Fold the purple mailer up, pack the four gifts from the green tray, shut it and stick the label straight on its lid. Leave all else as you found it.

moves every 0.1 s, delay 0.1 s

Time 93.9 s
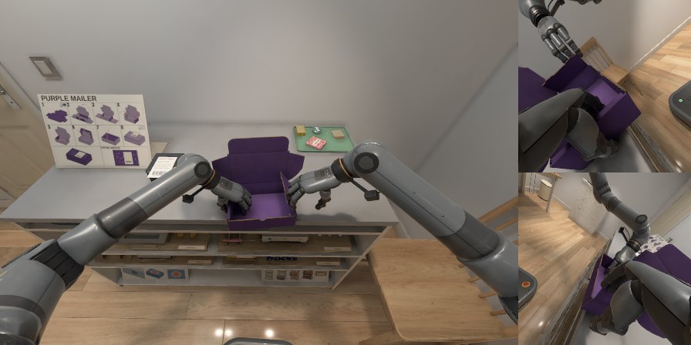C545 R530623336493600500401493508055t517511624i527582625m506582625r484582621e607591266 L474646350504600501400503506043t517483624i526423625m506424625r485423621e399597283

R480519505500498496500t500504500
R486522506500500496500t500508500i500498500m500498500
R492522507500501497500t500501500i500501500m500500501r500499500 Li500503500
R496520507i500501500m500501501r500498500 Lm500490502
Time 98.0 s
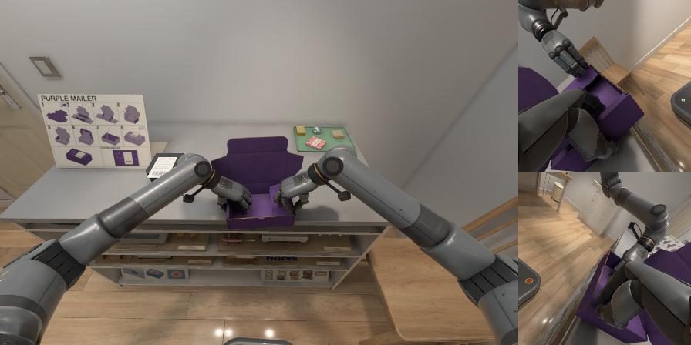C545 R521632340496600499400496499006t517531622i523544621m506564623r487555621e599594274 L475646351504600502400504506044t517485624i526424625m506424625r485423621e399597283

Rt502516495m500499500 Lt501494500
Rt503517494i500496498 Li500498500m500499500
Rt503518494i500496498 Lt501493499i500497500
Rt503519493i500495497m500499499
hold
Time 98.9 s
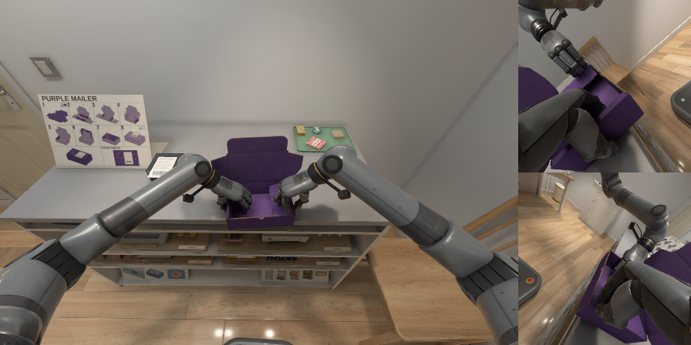C545 R521632342496600499400496498010t518532622i524550622m506567623r486560621e598594276 L474646352504600502400504506045t517484623i526423624m506423624r485423621e399597284

R501503513500497498500t499477501i503527500m500511501
R502501512500497498500t500488500i502515498m500506500 Lt501492500
R503501511500497499500t500497500i501507499
R503502511500497499500t500504500i500497500m500499500r500499500 Li500499501
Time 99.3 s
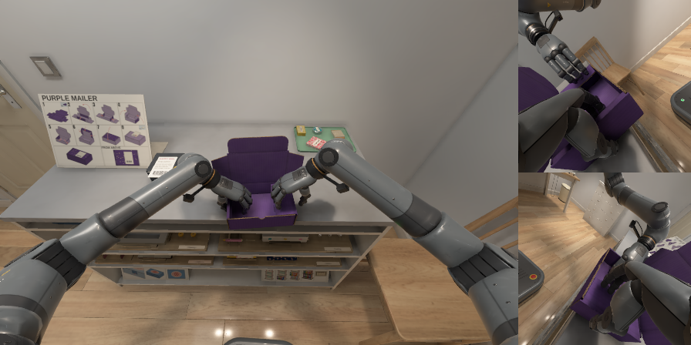C545 R522632345499600499400499493056t517510624i527585624m506581625r484581621e596593279 L475646352504600501400504506044t517484624i526423625m506423625r485423621e399597283

R502506509t500504500m500499500r500499500
R501509507t500502500i500498501
R501512505i500500501r500499500 Lt500492499
R501513505t500504500i500498500m500499500 L500518499m500501500
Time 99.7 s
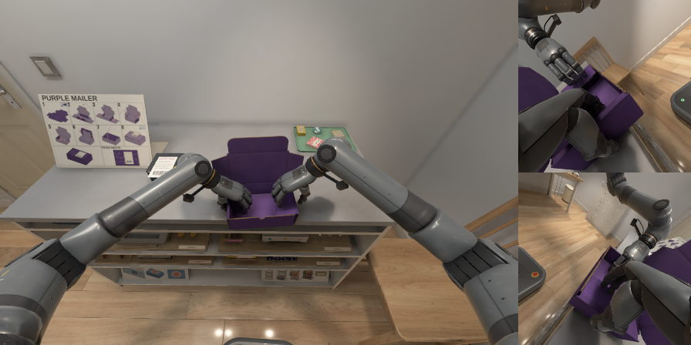C545 R522633347499600500400499491051t517513624i527582625m506580624r484580621e595592281 L475646352504600501400504506044t517484624i526423625m506423625r485423621e400597284

R501512505t500509499i500494499m500497500 Lt500492499
Rt501515498i499492499m500496500 Li500500501
Rt500498500i500499500m500500501 Lt501491499
Rt500493501
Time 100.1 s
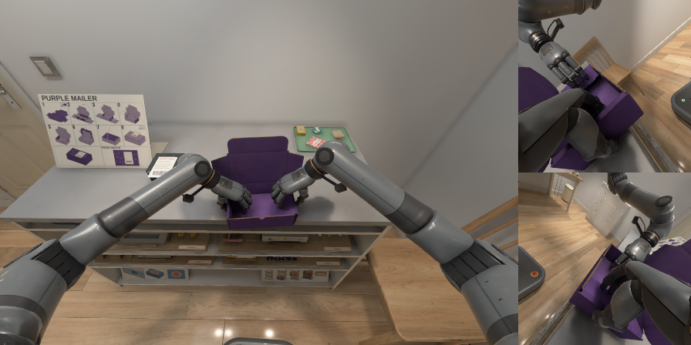C545 R522636348499600500400499491040t517521623i526577624m506578624r485579621e594593281 L475646352505600501400505506044t517484624i526423625m506424625r485423621e399597283

R502504503500500499500t500495501i500500501r500499500
R501505504i500495500m500496500r500495500
R499508504
R499510504i499494500m500496501r500495500 Li500501500
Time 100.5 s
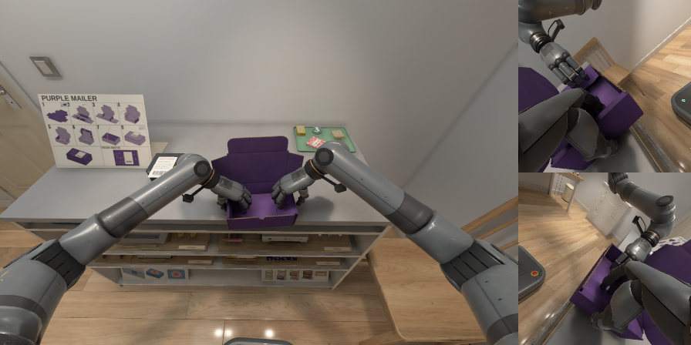C545 R522636348499600500400499491043t517516624i526576625m506577624r485577621e594593281 L475646352505600501400505506043t517483623i526423625m506424625r485423621e399597283

R499511504t500507499i500497499m500500501r500496500
R499510504t500508499m500501500
R499509503t500509498i500497499m500499499r500496500 Li500501500
R500508503500501500500t500505499 Lt501491500m500499500
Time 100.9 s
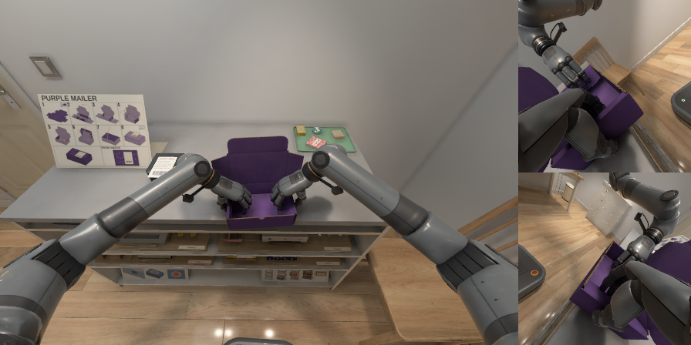C545 R521639348500600500400500491035t517522623i526573624m506576625r485572621e593594281 L475646352505600501400505506043t517483623i526423625m506424625r485423621e399597283

R501507503i500497500m500498500
R501506503t500504500i500496500r500499500
R502506503t501505500i500496500m500498500r500499500 Li500502500
R502507504t501507499i500495500m500498500r500498500
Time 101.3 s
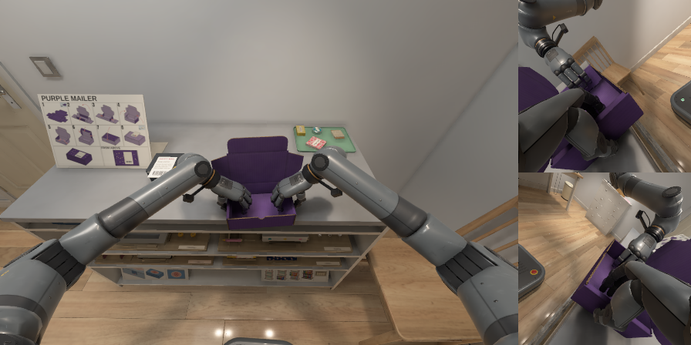C545 R521641348499600500400499492030t517525623i526570624m506574624r485569621e593595280 L474646352504600502400504506043t517483624i526423625m506423624r485423621e399597283

R503507504t501508498i500495499m500497499r500497500
R502507503t500509498i500494499m500496499 Lt501491499
R502507503i500494499r500498500
R502507503t500508499i500494499
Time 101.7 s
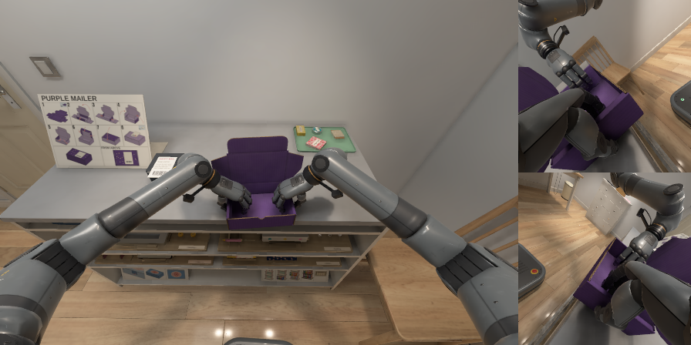C545 R522643348499600500400499492022t517529622i525566624m506570623r486566621e593595280 L474646352504600502400504506044t517483624i526423624m506423624r485423621e399597283

Rt501509498i500494499m500497500r500498500
R501505503t501510498i500493499 Li500503501
R501506503t501511497i499492498m500497500r500498500
Rt501513497i499491498m500497500r500496499
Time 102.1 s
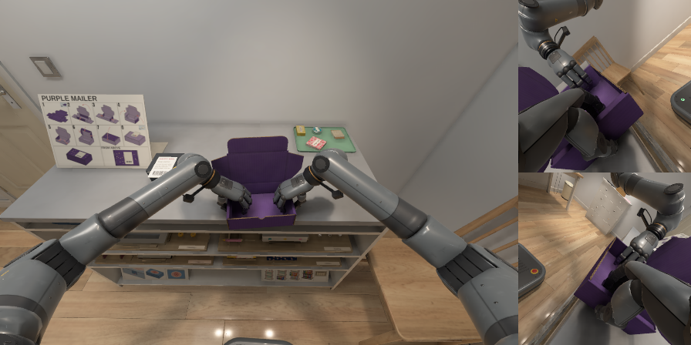C545 R522643348499600500400499492019t517531622i525565624m506567623r486565621e593595280 L475646352504600502400504506044t517483624i526423625m506423624r485423621e399597284

Rt502514496i499490497m500497499
Rt502516495i499489497m500497499r500496499
R502506504t502517495m500497499
hold
R502505503t502519494i499488497m500496499r500496499 Li500503500
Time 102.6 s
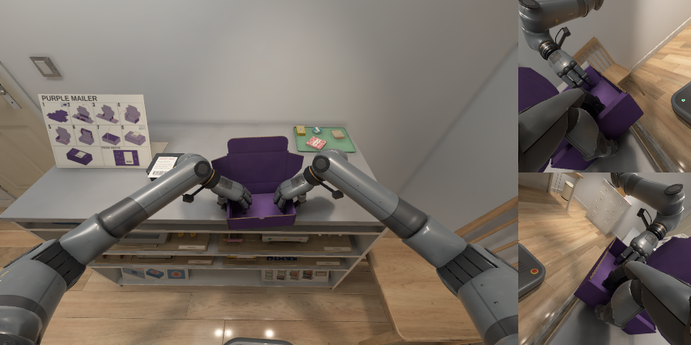C545 R522643348499600500400499492017t517531622i525565624m506566623r486564621e593595280 L475646352505600502400505505043t517483624i526423625m506423625r485423621e399597283

hold
Rt502520493i499486496m500495499
Rt503521492i499485495r500495498
Rt503522492i499484495m500494498
R502505504 Li500504500
hold
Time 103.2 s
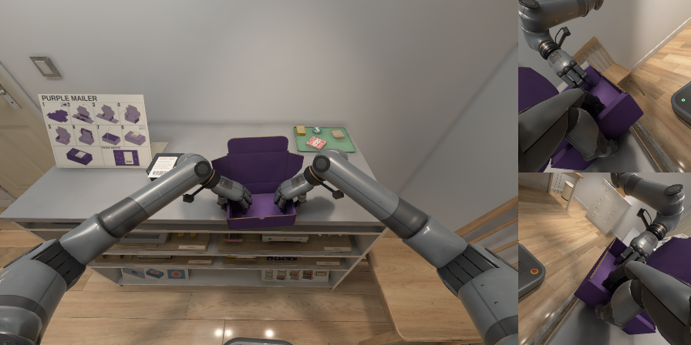C545 R522643348499600500400499492017t517532622i525565624m506565624r486564621e593595280 L475646352505600502400504505044t517483624i526423625m506423625r485423621e399597283

hold
R502504503 Lt502491499
hold
R502503504
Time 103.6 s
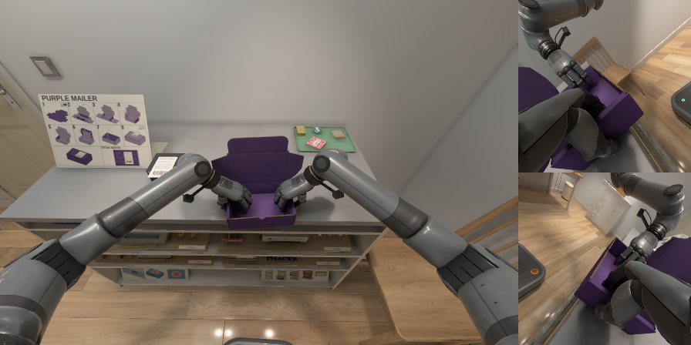C545 R523643348499600500400499492016t517532622i525565624m506565624r486564621e593595280 L475646352505600502400504506044t517483624i526423625m506423625r485423621e399597283

hold
R502502503
Li500504499
hold
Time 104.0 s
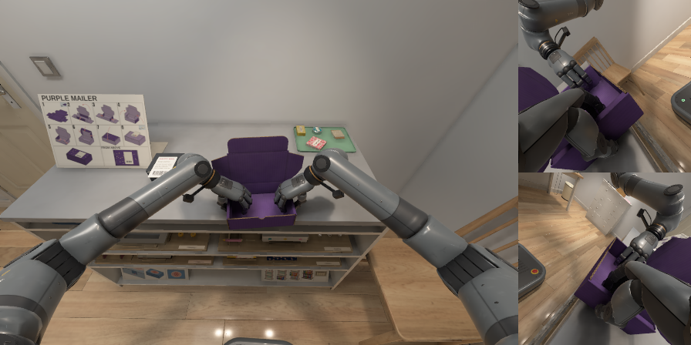C545 R523643348499600500400499492016t517532622i525565624m506565624r486564621e593595280 L475646352505600501400504506044t517484624i526423625m506423625r485423621e399597283

Lt502490499
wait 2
R501503504 Li499505501
R501504504 Lm500501501
R502503503
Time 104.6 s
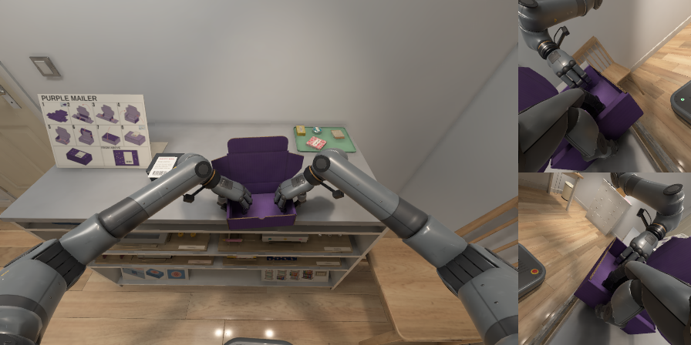C545 R522643348499600500400499492016t517532622i525564624m506565624r486564621e593595280 L475646352504600502400504506044t517483623i526423624m506423624r485423621e399597283

hold
R502502504
Li500505500
hold
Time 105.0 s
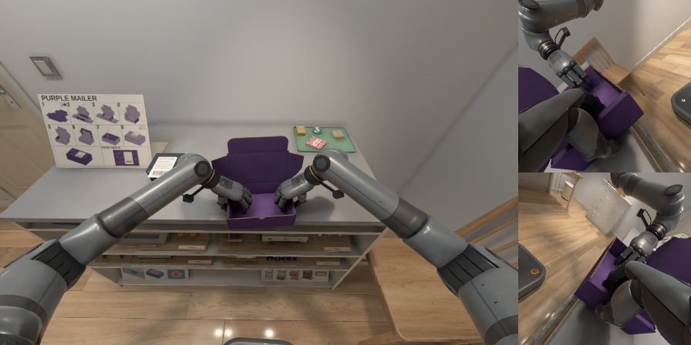C545 R523643348499600500400499492016t517532622i525564624m506565624r486564621e593595280 L475646352505600502400505506043t517484624i526423625m506424625r485423621e399597283

hold
Lt501489499
Lm500500499
Li500505499
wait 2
R501503503 Lt502489499
R501504503 Lm500500501
Rm500494497r500497499
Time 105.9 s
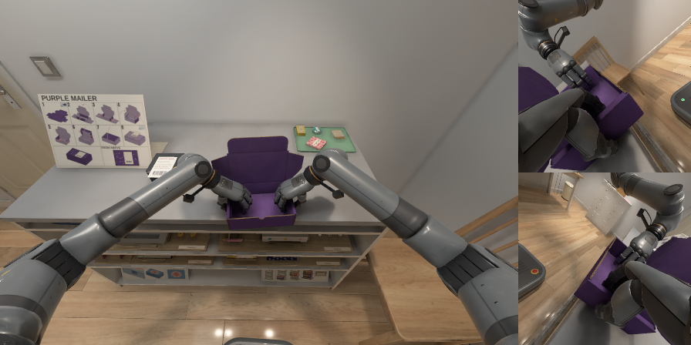C545 R522643348499600500400499492016t517532622i525564624m506565624r486564621e593595280 L475646352504600502400504506044t517483623i526423624m506424624r485423621e399597283

R502503503
R502502503
Li499506500
hold
Lm500499500
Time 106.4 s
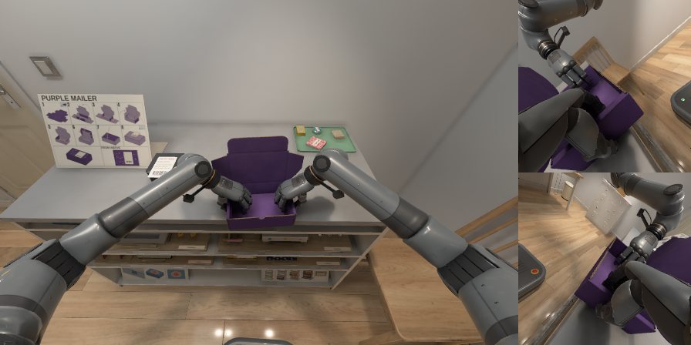C545 R523643348499600500400499492015t517533622i525564624m506564623r486563621e593595279 L475646351504600502400504506043t517484624i526423624m506424624r485423621e399597283

Lt502488499
hold
hold
hold
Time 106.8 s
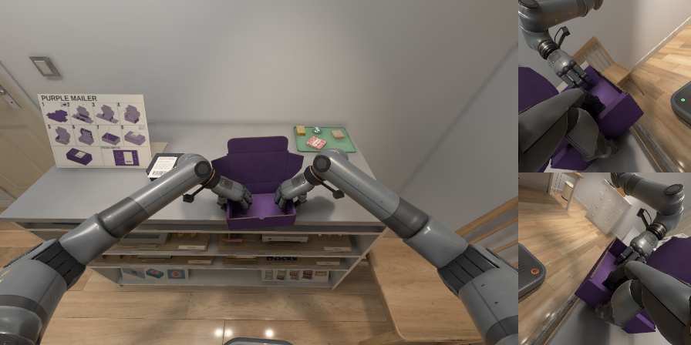C545 R523643348499600500400499492014t517533622i525563624m506564623r486563621e593595279 L475646351504600502400504506044t517483624i526423625m506423624r485423621e399597283

R502503504499500499500
R503503505 Li499507500
R503502505
R504502505
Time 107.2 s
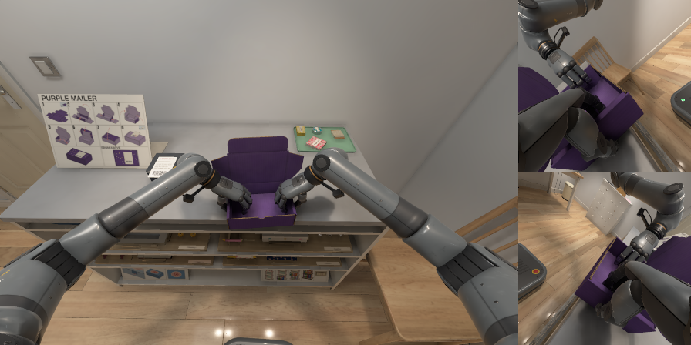C545 R523643348500600499400500492013t517533622i525563624m506564623r486563621e593595280 L475646352504600502400504506044t517483624i526423625m506423624r485423621e399597283

Rt503520493i499485495m500494498
R503501504500501499500
R503501504
hold
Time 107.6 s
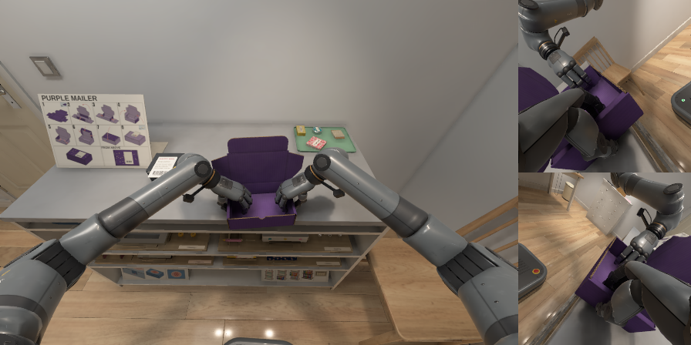C545 R523643348500600499400500492012t517535622i525563624m506564623r486563621e593595280 L475646352505600501400504506044t517483624i526423625m506423624r485423621e400597283

hold
hold
hold
R502502504i499484495m500493498r500497499
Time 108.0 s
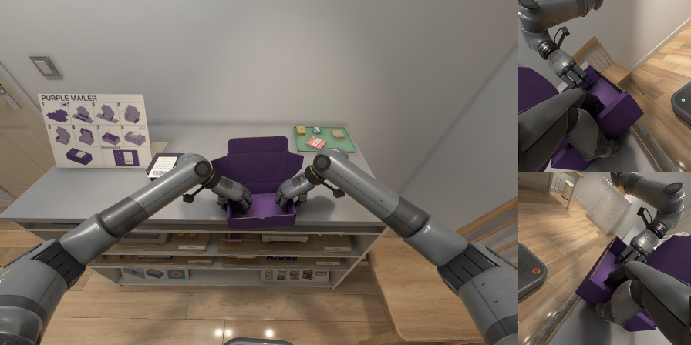C545 R524643348500600499400500492010t517536622i525562624m506563623r486563620e593595280 L475646352505600501400504506044t517483624i526423625m506423624r485423621e399597283

R502503504 Lt501488499
Li499508500
R502502504
hold
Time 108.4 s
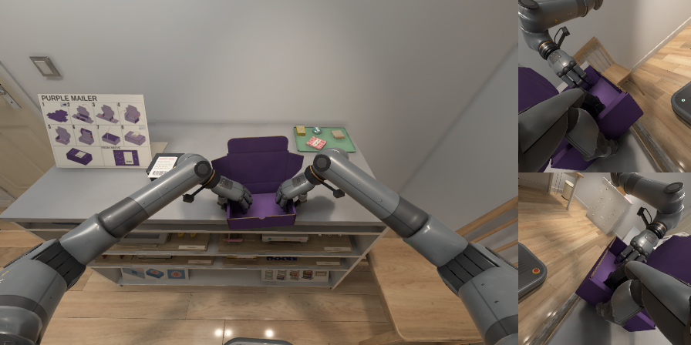C545 R524643348500600500400500492009t517536622i525561624m506562623r486562620e593595280 L475646352505600502400504506044t517483624i526423625m506423624r485423621e399597283

R502501504
Li499507499
hold
Rt503519493i499485495m500494498 Lt501487498
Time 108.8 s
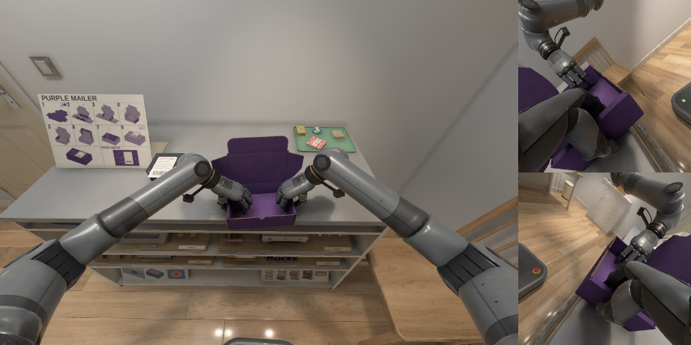C545 R524643348500600499400500492008t517536622i525560624m506561623r486561620e593595280 L475646352505600501400505505044t517484624i526424625m506423624r485423621e399597283

hold
hold
hold
Rt503518493i499486494m500495498 Li499507499
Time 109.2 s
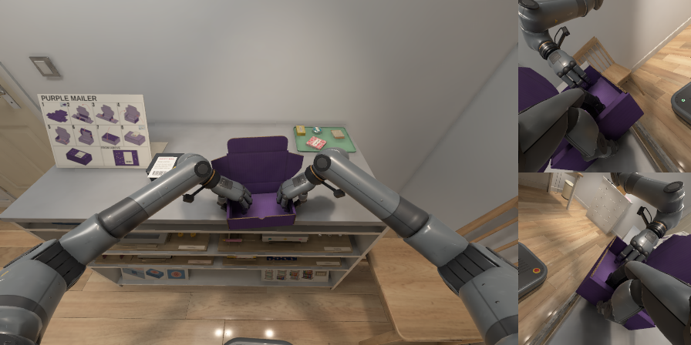C545 R524643348501600499400501492004t517538622i525558624m506559622r486560620e593595280 L475646351505600501400504505044t517484624i526424625m506423624r485423621e399597283

Rt503517494i499487495
R500502504t502512496i499490496m500496499
R501504503t501509497i500492497m500497499r500501501
R501505503t501507498i500493498m500498500 Lm500501500
R501506503t501505498i500494498
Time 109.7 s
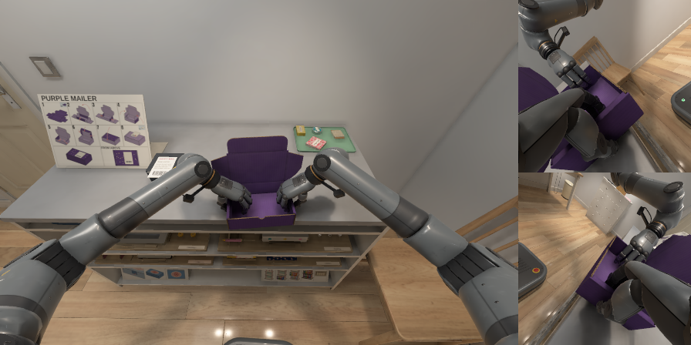C545 R524643349500600500400500492004t517538622i525559624m506559623r486561620e593595280 L475646352504600502400504505044t517484623i526423624m506423624r485423621e399597283

R501507503t501505499m500499500
R501508503t501504499i500494498
R501508503 Lt502486498
Rt500504499i500496499
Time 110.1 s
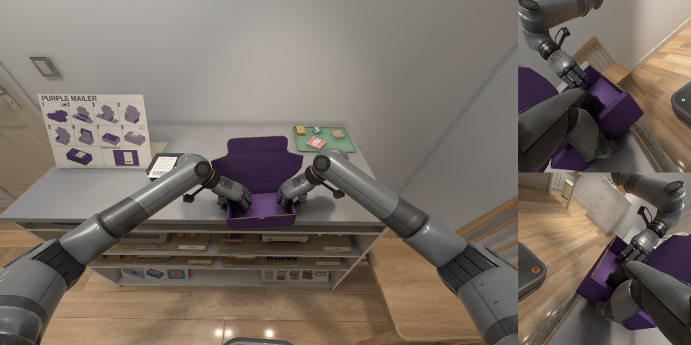C545 R524644349500600500400500492005t517537623i525558624m506559623r486562621e593595280 L475646352504600502400504505043t517483623i526423624m506424624r485423621e399597283

hold
hold
Rt500506498i500494498r500499500 L501510498498494503500
Rt501512496i500491497m500497499 L502504496497488505500t501492499i499507500m500502500r500502500
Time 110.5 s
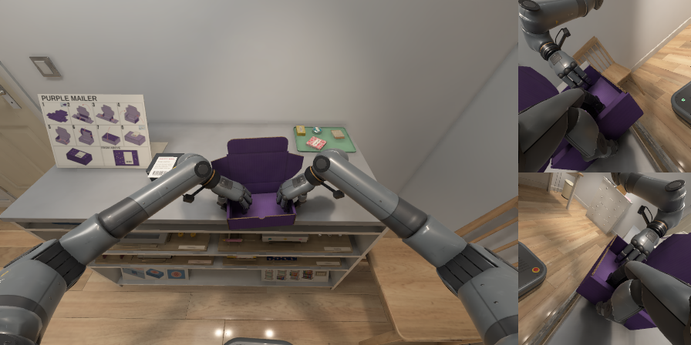C545 R524644349500600500400500492006t517536623i525558624m506559623r486562621e593595280 L475646351504600501400504504043t517483623i526423624m506424624r485423621e399597283

Rt501513496r500498500 L501502496498491504500t501493500i500503500m500501500r501506500
L498502497499496502500t502488499i500504500m500503500
Rm500497499 L496503499t502481497i499507499m500505499
Ri499491497m500496498r500498499 L496503499t502482496
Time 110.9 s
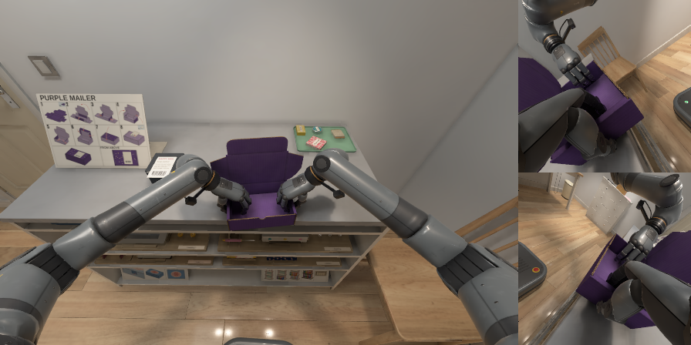C545 R524644348500600500400500492004t517537623i525558624m506559623r486560621e593595279 L474646349500600499400500493037t516479624i526426625m506425624r485428621e397597280

L496503499500500501500t502482496i499510498m500506499r500502500
L497502499t502484496i499509498m500505499r500504500
L497502500i499508499m500504500r500504500
L497501500t502487497i500506499m500504500r500505500
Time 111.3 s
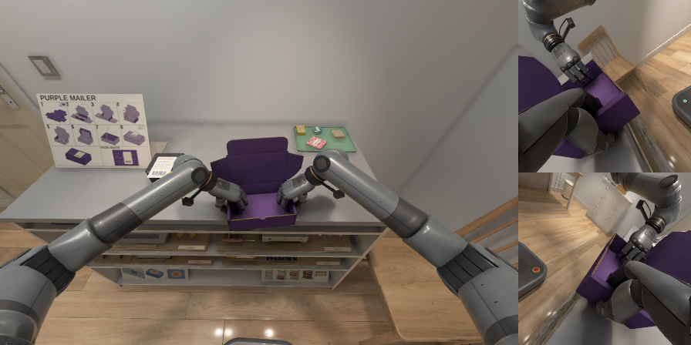C545 R524644348500600500400500492004t517537623i524557624m506559623r486560620e593595279 L472646349500600499400500493019t516469622i525435623m506432623r485431621e396597279

L497501500
L497501500t502489497i500504499m500504500r500503500
Lt501490497i500503500m500504500r500503500
Lt501491497i500504500r500503500
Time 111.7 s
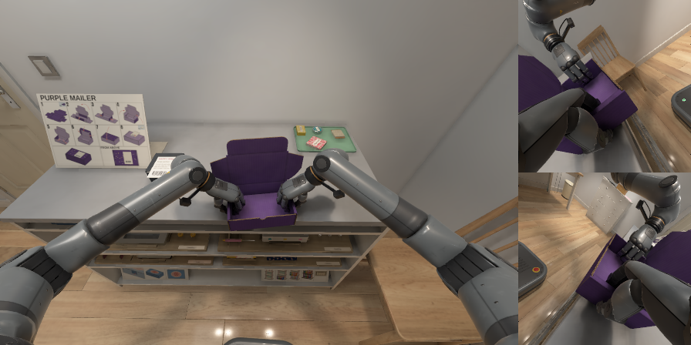C545 R524644348501600500400500492004t517537623i524557624m506559623r486560620e593595279 L470646349500600499400500493009t517463621i525439622m506436623r486436621e395596279

Lt501491497i500505499m500502500r500503500
Lt501490497m500503500r500503500
R500504500 Li500505499
Lt502489497r500502500
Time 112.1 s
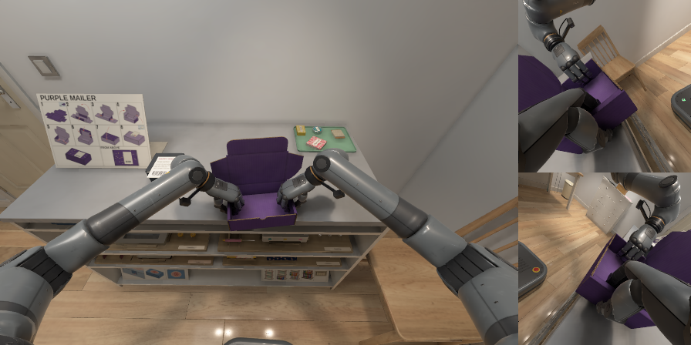C545 R524644348501600500400500492004t517537623i524557624m506559623r486560620e593595279 L470646349500600499400500493006t517462621i525440623m506439623r486440621e395596279

Li500506499
Lt502488496m500502500r500502500
R500503500 L501501500i499507498
R500498500 L501495501t502487496m500503500r500502500
R501491501 L502488502
R502482502500502500500 L504480507500502500500r500502499
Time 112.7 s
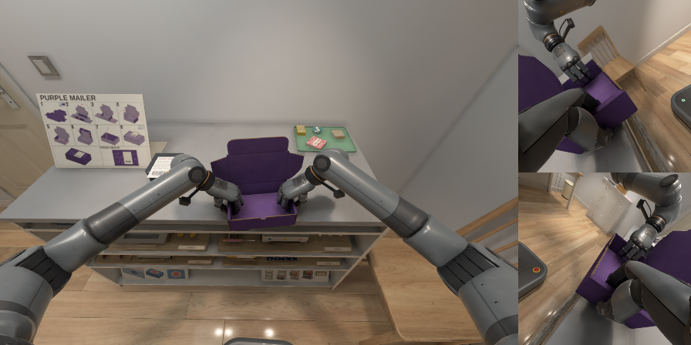C545 R524643348501600499400501492005t517537623i524557624m506559623r486560620e593595278 L470645349500600499400499493005t517462622i525441623m506441624r486441621e395596278

R504476503500504500500 L507475512500504500500t502486495i499509497r500503499
R506473505500505501500 L509472516500506500500m500503499r500502499
R507471507500506501500 L510472518500506500500
R507471507500506500500 L510472518500506500500
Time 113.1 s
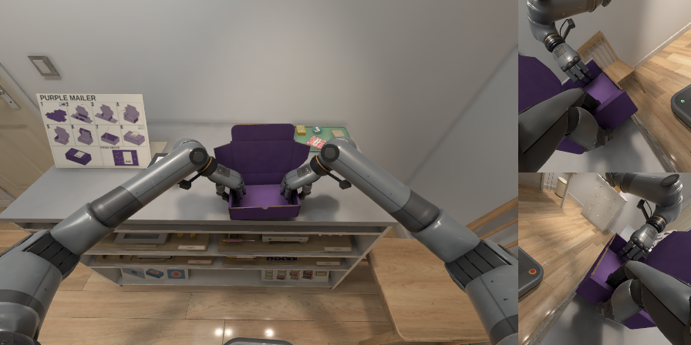C545 R527633350500600500400500498005t517536623i524557624m506558623r486559620e595592279 L473634354499600499400499499005t517462622i525441623m506441624r486442621e398593285

R507471506500506500500 L510473517500506500500
R504482503500504500500 L506482511r500501500
R501493501 L503493504500502500500
Rt501514495m500498499
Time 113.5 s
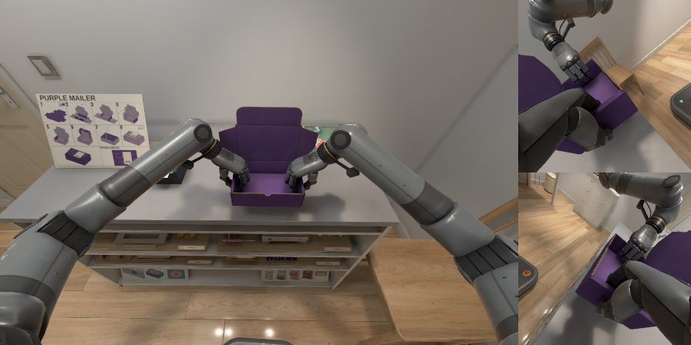C545 R529624352501600500400501505005t517536623i524557624m506558623r486559620e597589280 L476625360499600499400499506005t517462622i525441623m506441624r486442621e403588293

hold
hold
B507500500
B519500500
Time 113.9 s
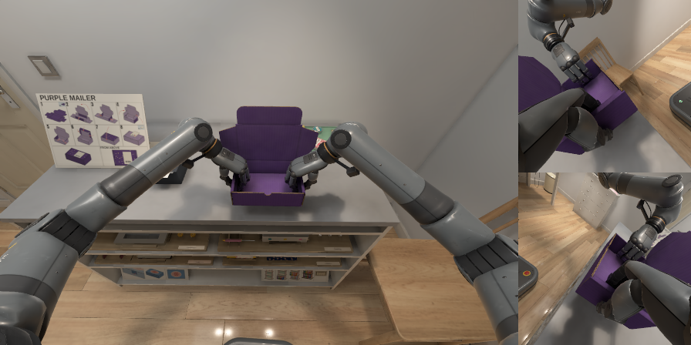C545 R529624352501600500400501506005t516536623i524557624m506559623r486559620e598588280 L476625360499600499400499507005t517462622i525441623m506441624r486442621e403588293

B532500500
B543500499
B552500498
B558500498
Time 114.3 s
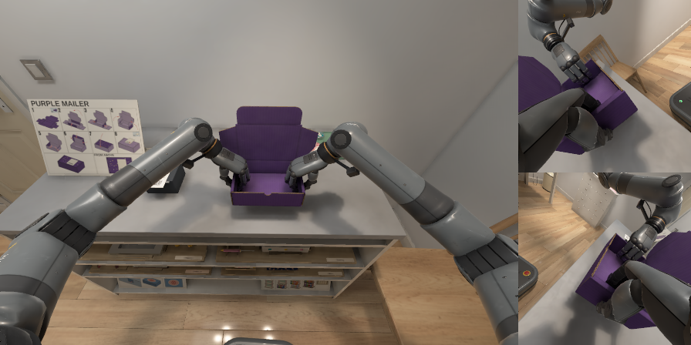C545 R529624352501600500400501506005t516536623i524557624m506559623r486559620e598589277 L476625360499600499400499506005t517462622i525441623m506441624r486442621e403588290

B559500499
B558500499
B553500500
B544500500
